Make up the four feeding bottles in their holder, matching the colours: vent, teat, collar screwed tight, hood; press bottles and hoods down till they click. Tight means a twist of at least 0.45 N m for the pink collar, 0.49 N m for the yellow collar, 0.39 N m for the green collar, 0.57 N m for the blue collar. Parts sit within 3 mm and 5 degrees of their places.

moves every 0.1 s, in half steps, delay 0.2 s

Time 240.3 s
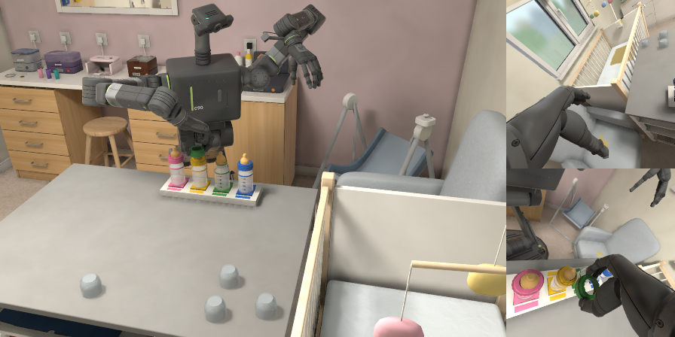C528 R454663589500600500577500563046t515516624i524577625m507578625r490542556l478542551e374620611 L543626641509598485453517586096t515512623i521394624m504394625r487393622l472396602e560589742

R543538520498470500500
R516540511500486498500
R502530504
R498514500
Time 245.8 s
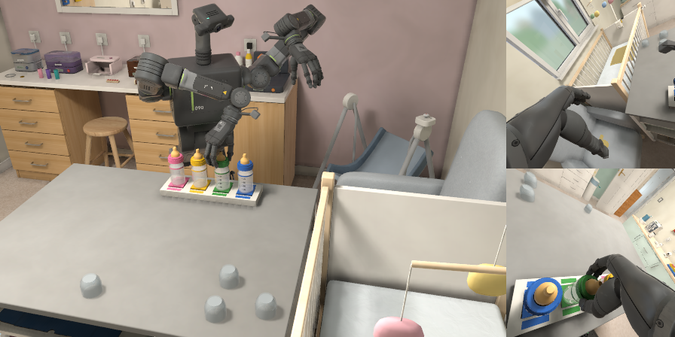C528 R471678595501600499419501441045t515516624i524576625m506577624r490543556l478542551e415605617 L543625642509598485453518586096t515512623i521394624m504394625r487393622l472396602e559589742

R494524502502582502500
R496524500502554500500e520524499
R496524500502528500500e514510503
R496522500502510500500
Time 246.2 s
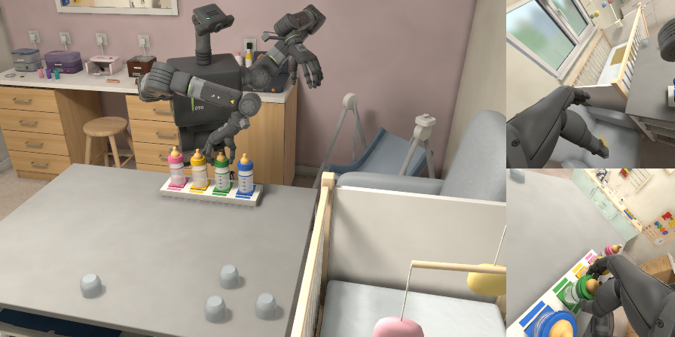C528 R471678595500600499400500503045t515516624i524575625m506577624r490543556l478542551e424612616 L543625641509598485453518586096t515512623i521394624m504394625r487393622l472396602e559589742

hold
hold
R498518502t503528494i499488498m500488497
R500514502502496500500t501511499i500495500m500495500e500514494
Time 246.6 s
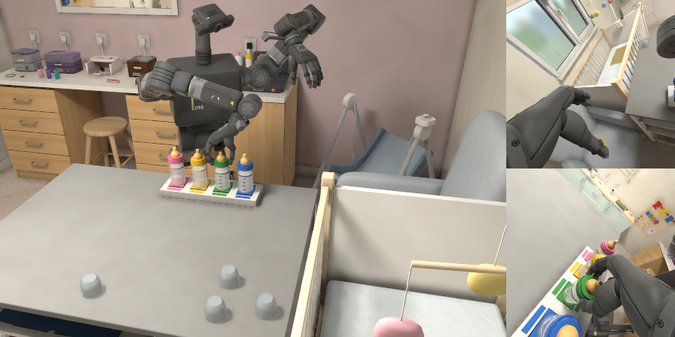C528 R471678594500600499401501510045t514515624i524575625m506577624r490543556l478542551e425612617 L543625642509598485453518586096t515512623i521394624m504394625r487393622l472396602e559589742

R500512502502478500500t500499500i500501500m500501500e492518488
R500510500502454500500t500499500e488500496
R500506500502422500500t499499500i500502500m500502500e480468507
R498496502500400500500t499499500i500502500m500502500
